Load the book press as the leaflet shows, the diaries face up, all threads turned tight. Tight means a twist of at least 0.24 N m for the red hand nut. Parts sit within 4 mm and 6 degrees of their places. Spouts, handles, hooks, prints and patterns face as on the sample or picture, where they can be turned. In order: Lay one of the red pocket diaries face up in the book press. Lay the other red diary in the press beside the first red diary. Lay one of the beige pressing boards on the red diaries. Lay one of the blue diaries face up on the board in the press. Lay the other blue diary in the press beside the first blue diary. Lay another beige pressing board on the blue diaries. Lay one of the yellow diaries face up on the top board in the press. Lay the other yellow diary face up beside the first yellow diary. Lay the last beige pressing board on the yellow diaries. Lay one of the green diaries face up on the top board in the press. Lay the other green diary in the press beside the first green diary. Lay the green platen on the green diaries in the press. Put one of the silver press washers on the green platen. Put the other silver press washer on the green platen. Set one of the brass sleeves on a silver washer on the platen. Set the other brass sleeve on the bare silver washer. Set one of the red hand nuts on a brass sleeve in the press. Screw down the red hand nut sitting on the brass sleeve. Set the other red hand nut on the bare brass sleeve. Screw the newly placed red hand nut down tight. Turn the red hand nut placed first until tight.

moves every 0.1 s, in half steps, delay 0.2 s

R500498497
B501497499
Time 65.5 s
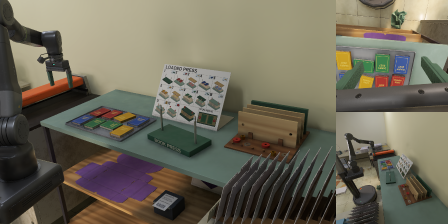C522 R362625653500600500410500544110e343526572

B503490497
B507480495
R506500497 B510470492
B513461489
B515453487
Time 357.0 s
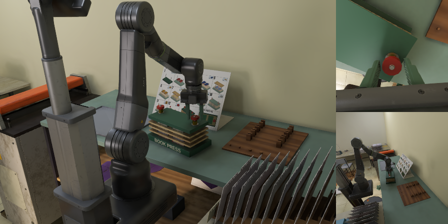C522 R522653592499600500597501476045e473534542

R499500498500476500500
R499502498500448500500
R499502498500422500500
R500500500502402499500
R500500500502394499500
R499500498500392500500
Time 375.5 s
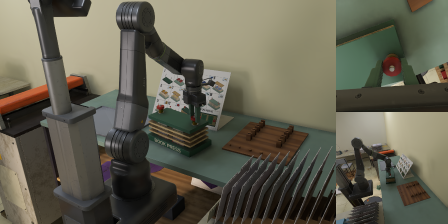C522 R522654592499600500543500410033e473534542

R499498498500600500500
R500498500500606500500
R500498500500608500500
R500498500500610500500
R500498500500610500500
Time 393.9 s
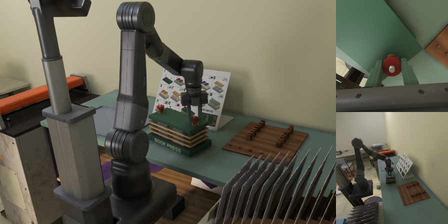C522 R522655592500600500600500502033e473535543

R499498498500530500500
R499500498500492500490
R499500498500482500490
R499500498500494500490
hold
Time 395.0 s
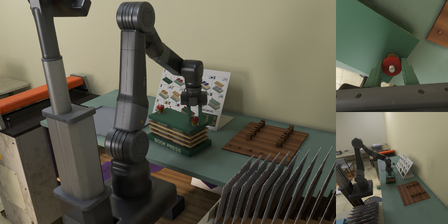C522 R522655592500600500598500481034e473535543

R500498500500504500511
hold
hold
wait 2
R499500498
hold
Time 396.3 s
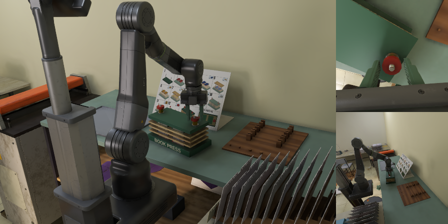C522 R522652592500600500598500478045e472534541

R474460525500476500500
R463484535500468500500
R458498542500464500500
R458500542500462500500
R458500542500462500500
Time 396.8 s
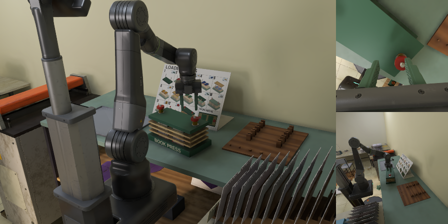C522 R514643600500600499600500501048e468533539

R460500541501462502500
R460500541501462502500
R460500541503464501500
R457500540502464499500
R457500540500462500500
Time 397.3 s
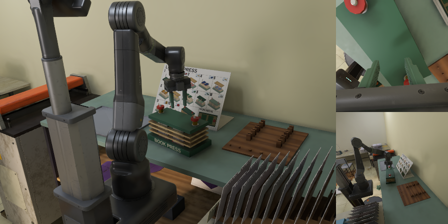C522 R503643612500600500593500537048e466534544

R460500541500462500500
R460500541501464502500
R459500539501464502500
R459500539500462500500
R462502538500466500500
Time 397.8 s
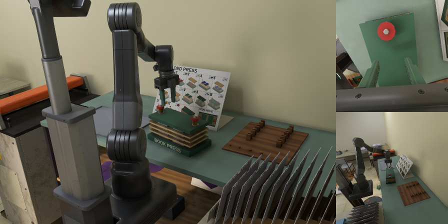C522 R491644624500600500574500567048e463536550

R467510533501470502500
R477526522501478502500
R487540510500488500500
R495540504
R500532500
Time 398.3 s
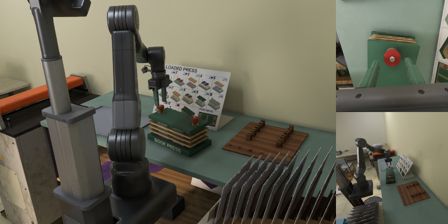C522 R484649632500600499555501583048e461539558

R501516497
hold
R500500496
hold
R499498498500494500500
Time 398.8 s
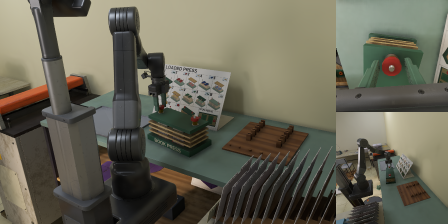C522 R483654632500600500555500583048e461540561

R499498498500472500500
R501498497500446500500
R501498497500422500500
R501498497501408502500
R499500498501402502500
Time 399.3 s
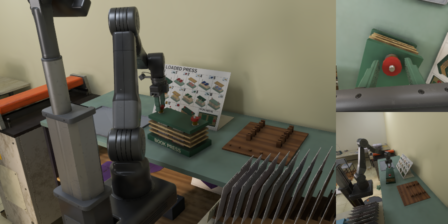C522 R483654632500600499520501598048e461540561

R499500498500400500500
R499498498500398500500
R501498497500400500500
R501498497500400500500
R501498497500400500500
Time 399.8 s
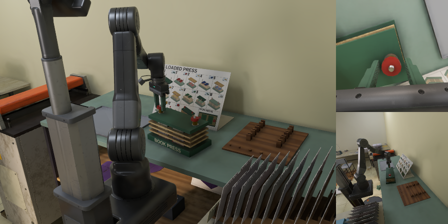C522 R483654632500600500432500573048e461540561

R501498497500400500500
R501500497500400500500
R499500498500400500500
R499498498500400500500
R499498498500400500500
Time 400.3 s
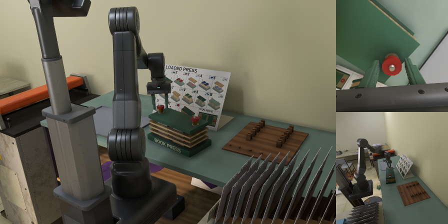C522 R483654632500600500401500486048e461540561

R501498497500400500500
R501500497500400500500
R501500497501400502500
R499498498501398502500
R499498498502398499500
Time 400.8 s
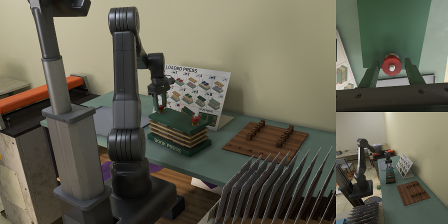C522 R483654632500600500454500411048e461540561

R501498497502400499500
R501498497500400500500
R501498497500400500500
R499500498500402500500
R499498498500416500500
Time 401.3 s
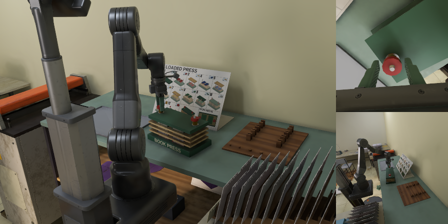C522 R483654632500600500547500412048e461540561

R499498498500434500500
R501498497500462500500
hold
hold
R499500498500500500460
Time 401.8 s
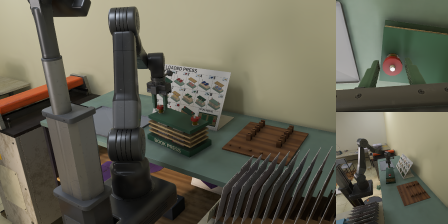C522 R483654632500600500584500445048e461540561

R499500498500500500460
R501498497502500499460
R501498497502500499460
R499498498500500500490
R499498498501500502490
R499498498500506500490
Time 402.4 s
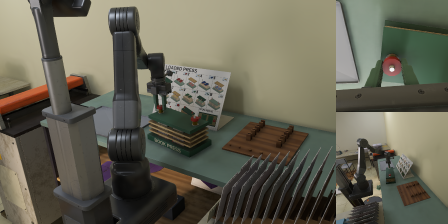C522 R484654632500600500584500445033e461540561

R499498498500530500500
R499498498500558500500
R499498498500584500500
R499498498500600500500
R499498498500606500500
R499498498500608500500
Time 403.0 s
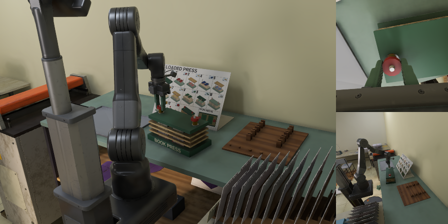C522 R484654632500600500547500412033e461540561

R499498498500610500500
R499498498500610500500
R499498498500608500500
R499498498500608500500
R499498498500608500500
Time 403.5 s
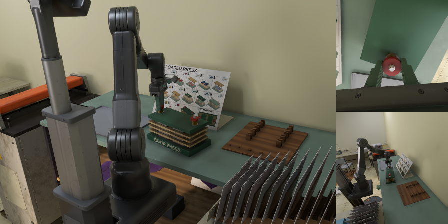C522 R484654632500600500457500410033e461540561

R499498498500608500500
R499498498500608500500
R499498498500608500500
R499498498500610500500
R499498498500610500500
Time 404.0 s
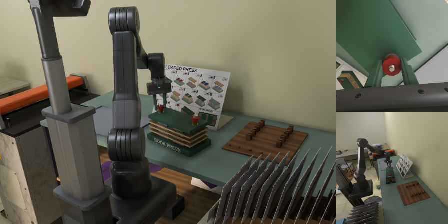C522 R484654632500600500400500500033e461540561

R499498498500608500500
R499498498500608500500
R499498498500608500500
R499498498500608500500
R499498498500610500500
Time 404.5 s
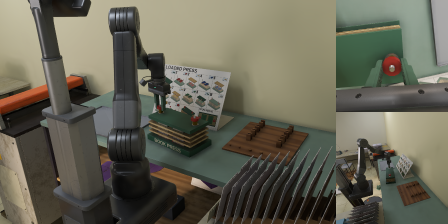C522 R483654632500600500449500586033e461540561

R499498498500610500500
R499498498500608500500
R499498498500608500500
R499498498500608500500
R499498498500606500500
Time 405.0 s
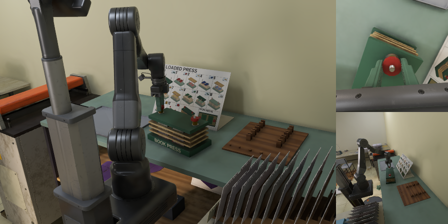C522 R483654632500600500548500588033e461540561

R499498498500592500500
R499498498500574500512
R499498498500542500500
R499498498500514500500
hold
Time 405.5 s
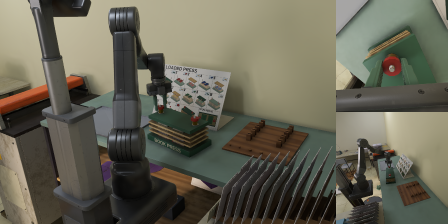C522 R483654632500600500597500524035e461540561

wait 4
R501498497
R503498496
hold
hold
hold
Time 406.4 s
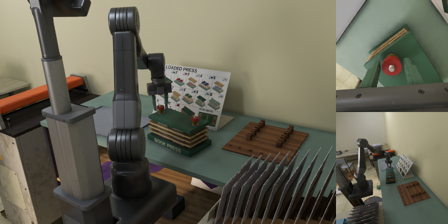C522 R484654632500600500598500521045e461540561

R499498498500472500500
R499498498500444500500
R499500498500422500500
R501500497500408500500
R501498497500402500500
R501498497500400500500
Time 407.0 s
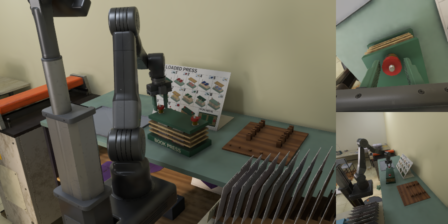C522 R484654632500600500578500563045e461540561

R499498498500400500500
R499500498500400500500
R501500497500400500500
R501498497500400500500
R501498497500400500500
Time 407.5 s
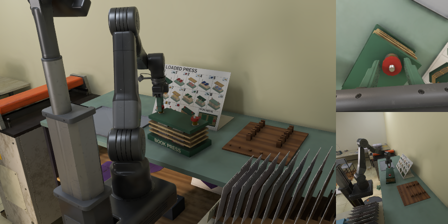C522 R484654632500600500503500600045e461540561

R499498498500400500500
R499498498500400500500
R501498497500400500500
R501500497500400500500
R501500497500400500500
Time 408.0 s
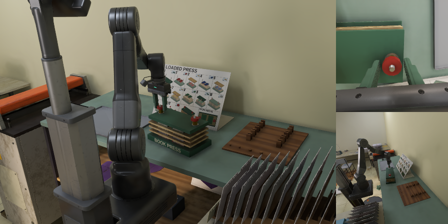C522 R484654632500600500415500552045e461540561

R499498498500400500500
R499498498500402500500
R501498497500400500500
R501498497500402500500
R499498498500416500500
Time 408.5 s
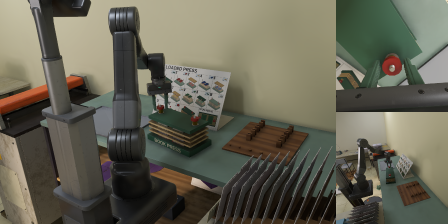C522 R484654632500600500408500461045e461540561

R499500498500434500500
R501500497500462500500
hold
hold
R499498498500500500460
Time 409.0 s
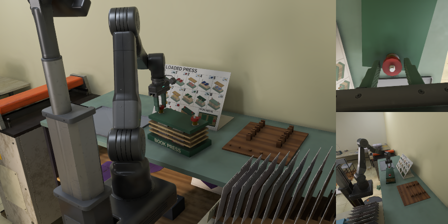C522 R484654632500600500446500416045e461540561

R499498498500500500460
R501498497502500499460
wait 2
R499500498500500500490
R499500498500500500490
R499500498500502500490
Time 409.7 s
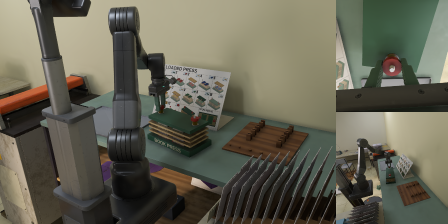C522 R484654632500600500446500416033e461540561

hold
R499500498500500500500
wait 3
R499500498500522500500
R499500498500546500500
R499500498500562500500
R499500498500572500500
R499500498500578500500
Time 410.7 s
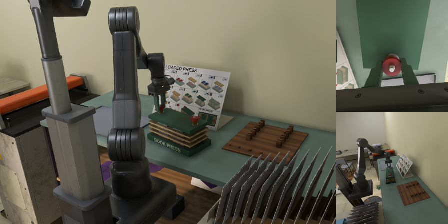C522 R484654632500600500429500430033e461540561

R499500498500576500500
R499500498500566500500
R499500498500554500500
R501500497500550500500
R501500497500548500500
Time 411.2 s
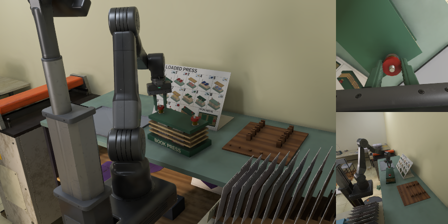C522 R484654632500600500401500484033e461540561

R501500497500536500500
R501500497500522500500
R501498497500516500500
R501498497500516500500
R501498497500516500500
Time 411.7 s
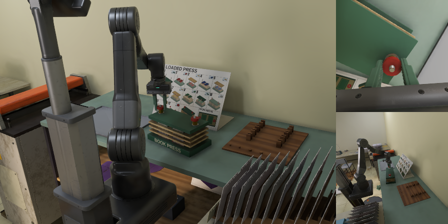C522 R483654632500600500402500522033e461540561

R501498497500520500500
R501498497500532500500
R501498497500540500500
R501498497500534500500
R501498497500500500500
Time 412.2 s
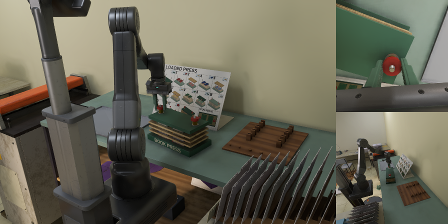C522 R483654632500600500410500544033e461540561

hold
hold
hold
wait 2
R501498497500508500500
R501498497500516500500
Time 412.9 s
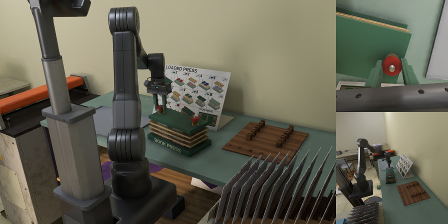C522 R483654632500600500412500547033e461540561

hold
hold
hold
R501498497500504500511
hold
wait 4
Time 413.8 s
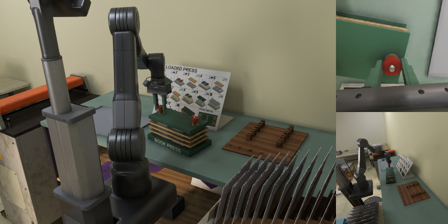C522 R483654632500600499414500552034e461540561

hold
hold
hold
hold
R499488498
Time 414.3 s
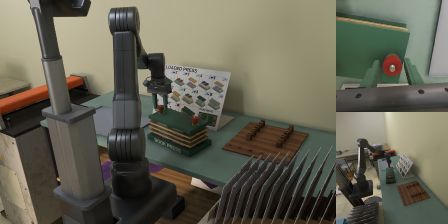C522 R484654632500600499415500553045e461540561

R499472498
R497448495
R493428490
R482416480
R470412470
R469418466
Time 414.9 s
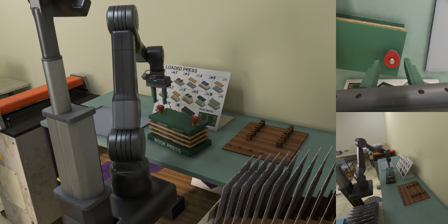C522 R482641630500600499415500553045e460536551

R472430469
R478448477
R486466484
R495484494
R499496498
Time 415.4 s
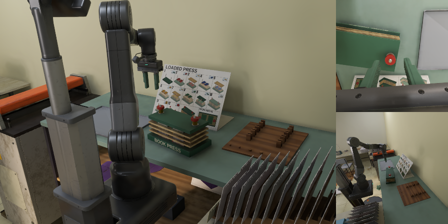C522 R475623623500600500415500553045e458532538

hold
hold
hold
hold
hold
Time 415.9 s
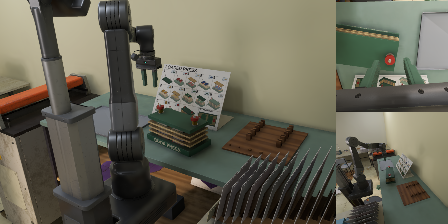C522 R474622623500600499415500553045e458532537

hold
hold
hold
hold
hold
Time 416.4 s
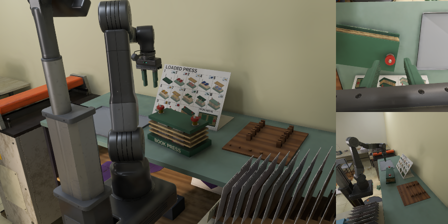C522 R475622623500600499415500553045e458532537

done
